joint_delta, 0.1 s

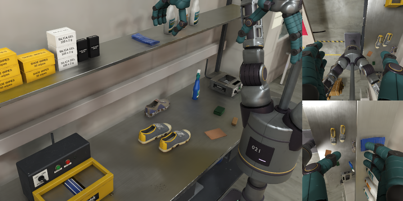R joints -8 -21 -19 91 -44 97 70, 299 -640 845, 0 -30 -96, -1 -96 30, 84, tips 0 -58 232, 37 55 235, 0 55 235, -37 55 235. L joints -48 16 -4 63 -14 115 129, 453 -4 958, 0 0 -100, 0 -100 0, 202, tips 0 120 232, 37 -117 234, 0 -117 234, -37 -117 234. Torso joints 377. Camera 1593 406 1373, -64 -56 -53, -68 73 5

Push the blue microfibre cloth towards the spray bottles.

done
